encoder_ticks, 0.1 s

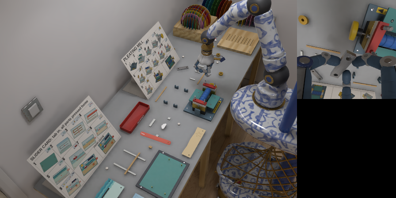R joints 20 22 14 122 -9 36 -75, 436 -55 130, 1 0 -100, 26 97 0, 26, tips 0 -22 132, 17 10 131, -17 10 131. Torso joints 580. Base. Camera -43 1120 1290, 42 -54 -73, -84 -53 -9
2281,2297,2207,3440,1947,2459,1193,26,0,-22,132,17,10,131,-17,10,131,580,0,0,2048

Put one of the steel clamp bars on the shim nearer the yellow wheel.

2279,2221,2262,3538,1958,2442,1119,10,0,-19,131,16,9,130,-15,8,130,580,0,0,2048
